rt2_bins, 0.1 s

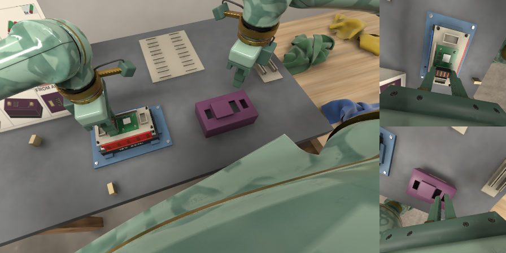R 334 -289 123, -1 0 -100, 50 -86 0, 9. L 396 32 85, 0 0 -100, -98 18 0, 35. Base. Head -29 62. Camera 116 -31 472, 41 -23 -88, -48 -88 0

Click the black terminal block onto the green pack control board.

0 128 128 128 128 128 128 233 128 128 128 128 128 128 142 128 128 128 128 128
